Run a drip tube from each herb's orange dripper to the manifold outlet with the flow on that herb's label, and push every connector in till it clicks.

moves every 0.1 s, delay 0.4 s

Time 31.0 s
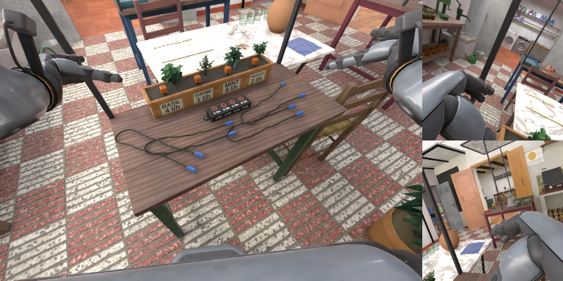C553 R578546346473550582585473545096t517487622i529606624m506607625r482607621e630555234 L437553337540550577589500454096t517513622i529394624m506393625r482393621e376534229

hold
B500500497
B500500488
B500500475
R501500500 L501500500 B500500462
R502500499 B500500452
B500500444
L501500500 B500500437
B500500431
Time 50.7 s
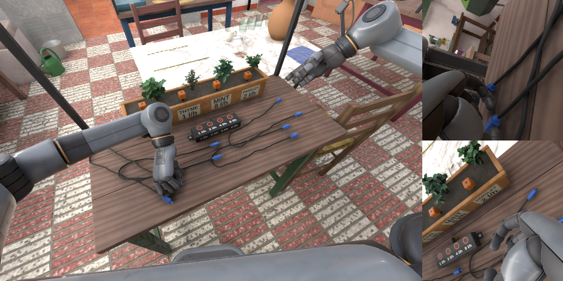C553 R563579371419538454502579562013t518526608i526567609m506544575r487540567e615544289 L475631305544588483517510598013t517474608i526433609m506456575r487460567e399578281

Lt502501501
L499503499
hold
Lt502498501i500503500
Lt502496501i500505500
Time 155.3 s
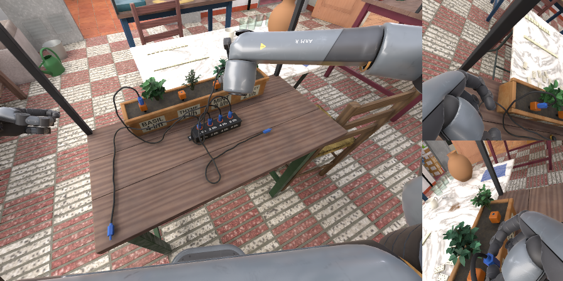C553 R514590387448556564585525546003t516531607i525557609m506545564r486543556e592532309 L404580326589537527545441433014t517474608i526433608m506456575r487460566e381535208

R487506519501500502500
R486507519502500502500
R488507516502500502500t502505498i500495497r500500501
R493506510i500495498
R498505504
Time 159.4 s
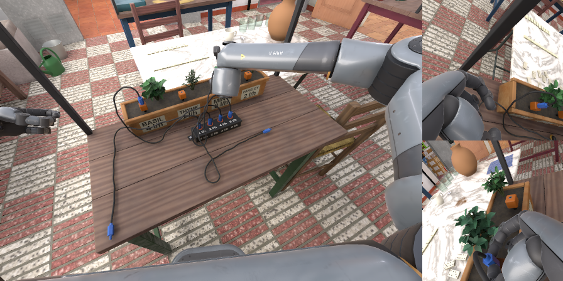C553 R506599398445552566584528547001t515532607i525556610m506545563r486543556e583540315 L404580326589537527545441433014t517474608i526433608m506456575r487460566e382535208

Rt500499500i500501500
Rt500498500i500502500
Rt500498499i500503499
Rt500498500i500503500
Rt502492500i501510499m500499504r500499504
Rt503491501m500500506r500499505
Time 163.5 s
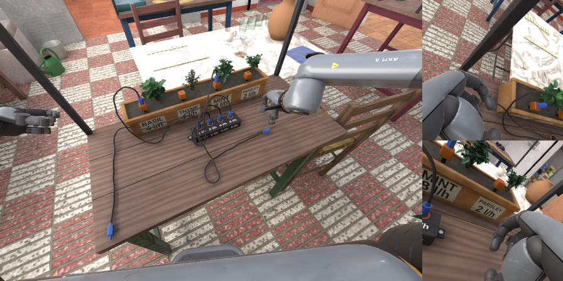C553 R552612364504599512498488599013t517526608i526567609m506543575r487540567e613525286 L404580326589537527545441433014t517474608i526433608m506456575r487460566e381535208

hold
hold
hold
R500503499502500498500
R499506499503500494500
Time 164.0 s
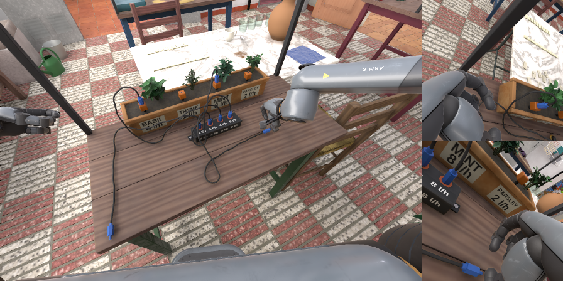C553 R556619362518598510483493598013t517526608i526567609m506543575r487540567e612526288 L404580326589537527545441433014t517474608i526433608m506456575r487460566e381535208

R497510499505500490500
R496513499506500488500
R497514499506501488500
R498514499506501489500
R499514499504500493500
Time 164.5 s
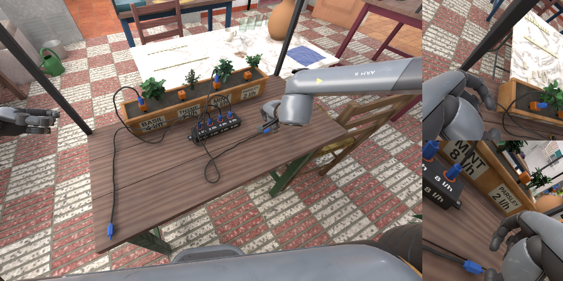C553 R556621362525596513482491598013t517526608i526567609m506543575r487540567e611526290 L404580326589537527545441433014t517474608i526433608m506456575r487460566e381535208

R500513500502500497500
R501511501
R501507501
R501504500
hold
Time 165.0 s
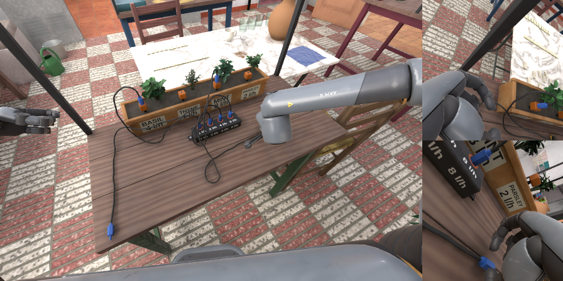C553 R555629361542588522481485597013t517526608i526567609m506543575r487540567e603531300 L404580326589537527545441433014t517474608i526433608m506456575r487460566e381535208

hold
Rt501499501
Rt501502501i500497500
Rt501504501i500495500
Ri500495500
Ri500495500
Rt501502500i500495500
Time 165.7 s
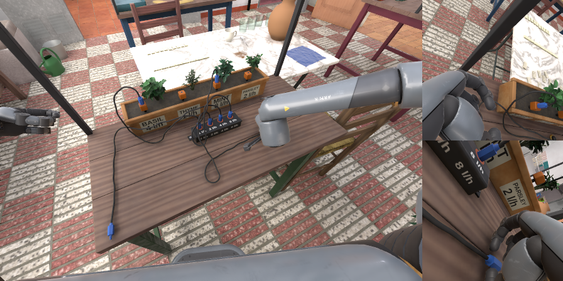C553 R555631362542588522481485597012t516526607i526567609m506543575r487540567e602533302 L404580326589537527545441433014t517474608i526433608m506456575r487460566e381535208

Rt501502500i500495500
Rt501503500i500495500
Rt501499500i500499500
Rt501503499i500496498m500500498r500500498
Rt501506497i499494496m500500497r500500497
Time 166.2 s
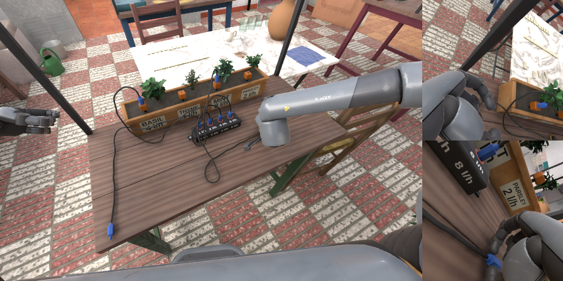C553 R555631362542588522481485597005t517530607i525560609m506543575r487540567e602533302 L404580326589537527545441433014t517474608i526433608m506456575r487460566e381535208

Rt501508497i499493496m500500497
Rt501509497i499491496m500500497r500500497
Rm500500497r500500497
Rm500500497r500500497
Rt502508497m500500497r500500497
Rm500500497r500500497
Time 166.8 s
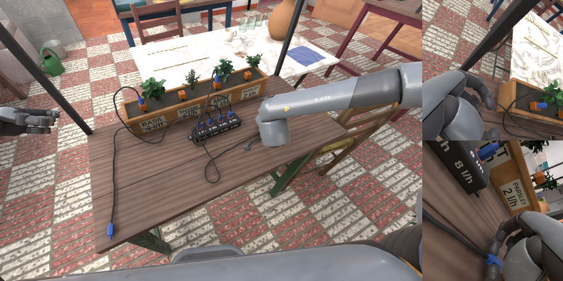C553 R556631362542588522481485597002t517532606i525557608m506543572r487540564e602533302 L404580326589537527545441433014t517474608i526433608m506456575r487460566e381535208

R501501499
R501499499m500500497r500501498
R501494499
R500486500500500501500t502505499i499494497m500501498r500501498
R500479501501502503500t502503499i500496498m500501498r500501499
R500476503501504506500m500501499r500501499
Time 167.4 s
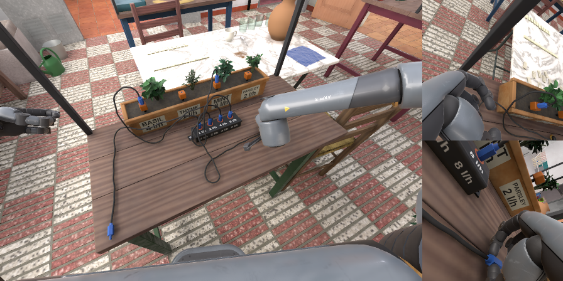C553 R556631362542588522481485597001t516532607i525557609m506543567r487540559e602533302 L404580326589537527545441433014t517474608i526433608m506456575r487460566e381535208

R500476505502506509500
R500478507503508512500
R501480507503509514500
R501481508503510515500
R501482508503510516500
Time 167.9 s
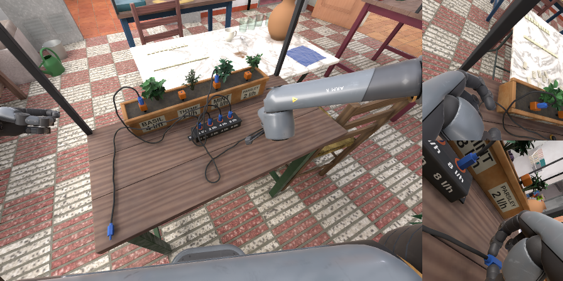C553 R556623362538590522485483597003t517531607i525557609m506545564r487542557e606529297 L404580326589537527545441433014t517474608i526433608m506456575r487460566e381535208

R500481508503510516500e506494489
R500481507503510515500
R500481508504510515500
R500482508504510515500
R500482507503510516500
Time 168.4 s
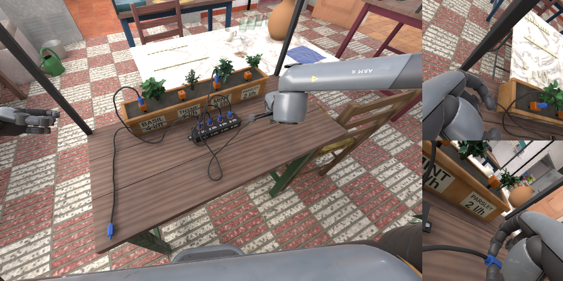C553 R555612366517596522507477597003t517531607i525557609m506545564r486542557e611527290 L404580326589537527545441433014t517474608i526433608m506456575r487460566e381535208

R500483508503510516500
R500485510503510515500
R500487512503510515500
R499490515504510515500
R498492517504510515500
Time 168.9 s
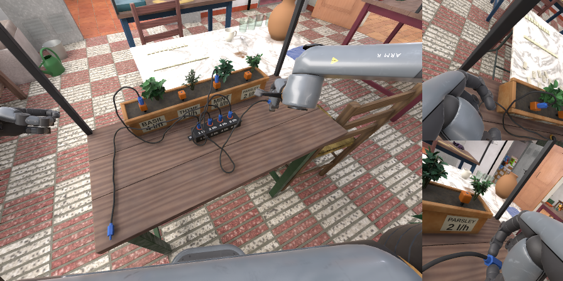C553 R554601371492596527533477592003t517531607i525557609m506545564r486542557e614525285 L404580326589537527545441433014t517474608i526433608m506456575r487460566e381535208

R498494518503510515500
R498495519503509516500
R498494519504509516500
R499494519504510515500
R498494519504510515500
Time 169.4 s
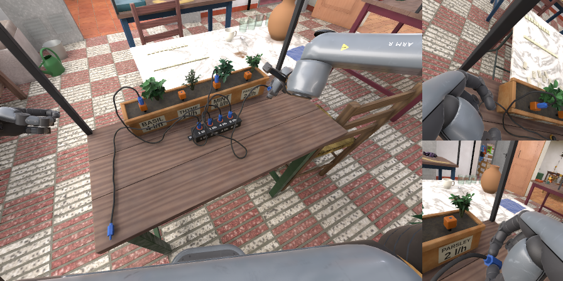C553 R552594378471588537555484582003t517531607i525557609m506545564r486542557e614526285 L404580326589537527545441433014t517474608i526433608m506456575r487460566e381535208

R498495519503510515500e494502510
R498495519503510515500e494500509
R497495518504510515500
R497497517504510515500
R496500516503510515500
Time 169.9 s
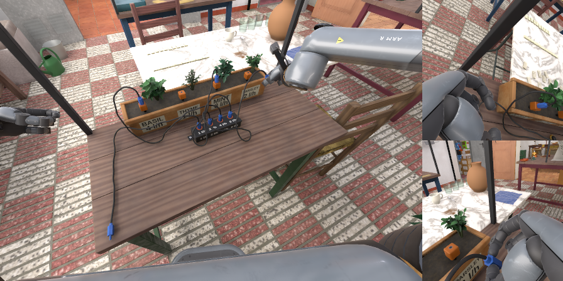C553 R551591389454574549572499569003t517531607i525557609m506545564r486542557e612528289 L404580326589537527545441433014t517474608i526433608m506456575r487460566e381535208

R495504514503509514500
R495505510503507511500
R496505506502505507500
R497503503501503504500
R499501501500501502500
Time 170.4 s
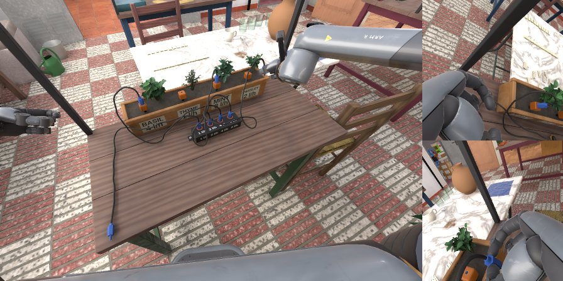C553 R549589400446556562582518555003t517531607i525557609m506545564r486542557e609531294 L404580326589537527545441433014t517474608i526433608m506456575r487460566e381535208

R500500500
hold
hold
hold
hold
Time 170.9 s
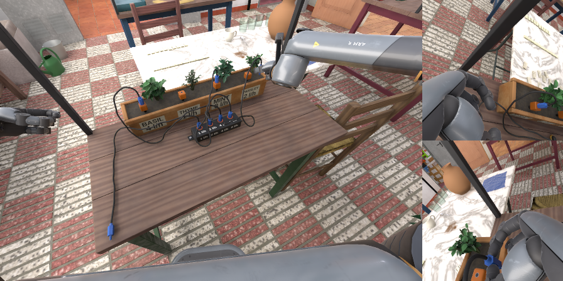C553 R547590403444547568583527549003t517531607i525557609m506545564r486542557e607534297 L404580326589537527545441433014t517474608i526433608m506456575r487460566e381535208

hold
hold
hold
hold
hold
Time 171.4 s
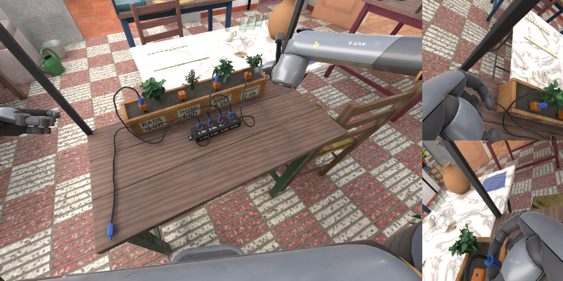C553 R547590403444547568583527549003t517531607i525557609m506545564r486542557e607534297 L404580326589537527545441433014t517474608i526433608m506456575r487460566e381535208

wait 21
R497501504500500501500
R493502509
R489504515501500502500
R487505519501500503500
R487505519501500503500
R489505516501500503500
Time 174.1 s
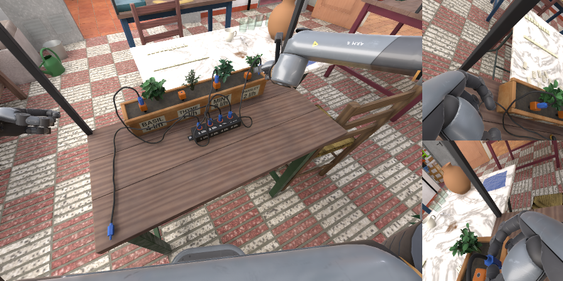C553 R546591405444547568583528549003t517531607i525557609m506545564r486542557e606534298 L404580326589537527545441433014t517474608i526433608m506456575r487460566e381535208

R493505509
R497505503
R499505501
R500505500
R501504500
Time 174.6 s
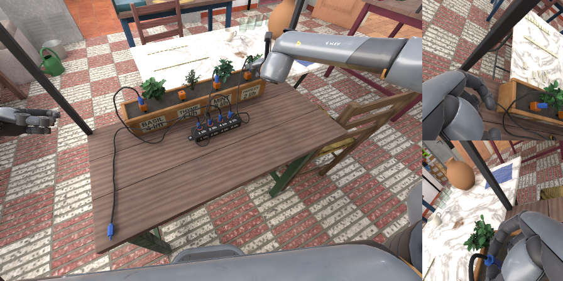C553 R539593414442543569581531549003t517531607i525557609m506545564r486542557e600538305 L404580326589537527545441433014t517474608i526433608m506456575r487460566e381535208

R501503500
hold
Ri500495497
R500502500t501505498i500494496
Rt501506498
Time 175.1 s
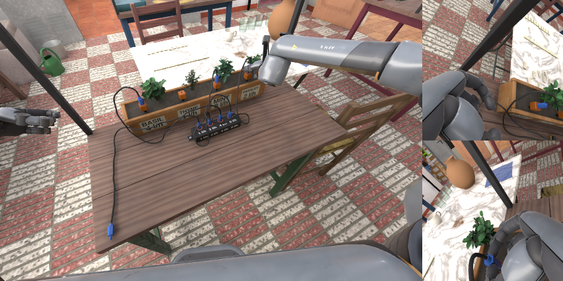C553 R539596414442543569581531549003t517531607i525557609m506545564r486542557e598540306 L404580326589537527545441433014t517474608i526433608m506456575r487460566e381535208

Rt501509497i499491495
Rt502515494i499487491m500500501r500500501
R500502500t503517492i499484489
R500503500t504518492i499483489m500501500r500501500
R501504500m500500499
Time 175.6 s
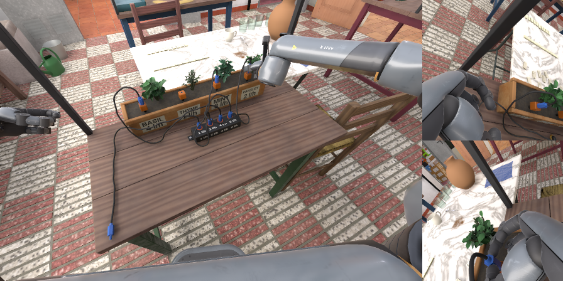C553 R539596414442543569581531549003t517531607i525556609m506545564r486542557e598540306 L404580326589537527545441433014t517474608i526433608m506456575r487460566e381535208

Ri499483488r500500499
R502505500
R502507500
R502508501
R502510501
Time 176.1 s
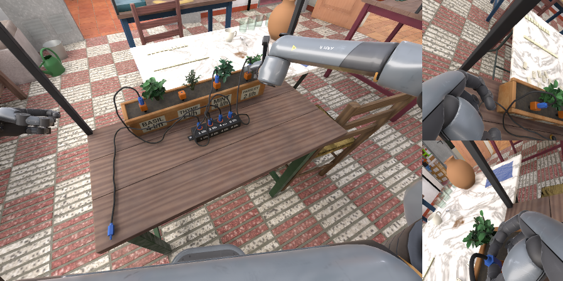C553 R538596415441542569581531550001t516532607i525556609m506545564r486543557e598540306 L404580326589537527545441433014t517474608i526433608m506456575r487460566e381535208

R502512501
R502513501
R502516501
R503517501
R503518500
